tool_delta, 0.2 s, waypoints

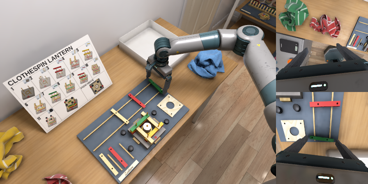R 123 845 622, 0 100 0, -61 0 79, 125. L -270 594 -48, 0 100 0, 37 0 93, 128. Base. Camera 898, 2 83 56, 100 -3 0

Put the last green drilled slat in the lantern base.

R499500512500500500500 L500500500 B500500500
